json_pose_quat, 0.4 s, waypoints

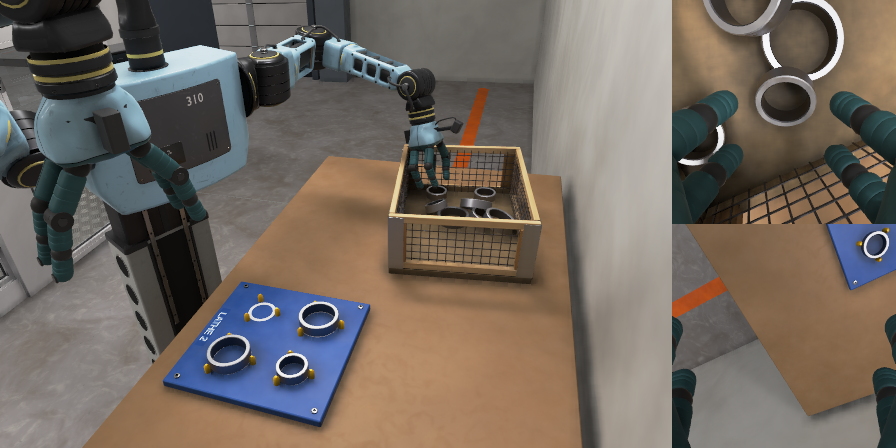R 492 -254 395, 0 0 -100, 0 100 0, 112, tips 19 -66 131, 19 66 131, -19 66 131, -19 -66 131. L 315 502 99, 32 -8 -94, 20 -97 15, 51, tips 19 34 131, 19 -34 131, -19 -34 131, -19 34 131. Base. Camera 926 -385 633, -63 58 -52, 70 71 -6
{"right": {"position": [0.492, -0.254, 0.395], "rotation": [0.001, 0.000, -1.000, 0.001], "gripper": 0.112, "thumb": [0.019, -0.066, 0.131], "index": [0.019, 0.066, 0.131], "middle": [-0.019, 0.066, 0.131], "ring": [-0.019, -0.066, 0.131]}, "left": {"position": [0.315, 0.502, 0.099], "rotation": [0.061, 0.979, 0.112, 0.157], "gripper": 0.051, "thumb": [0.019, 0.034, 0.131], "index": [0.019, -0.034, 0.131], "middle": [-0.019, -0.034, 0.131], "ring": [-0.019, 0.034, 0.131]}, "base": [0.000, 0.000, 0.000]}

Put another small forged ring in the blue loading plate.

{"right": {"rotation": [0.001, 0.000, -1.000, 0.000]}, "left": {"position": [0.330, 0.496, 0.044], "rotation": [0.054, 0.981, 0.097, 0.160], "gripper": 0.053, "index": [0.019, -0.035, 0.131]}}
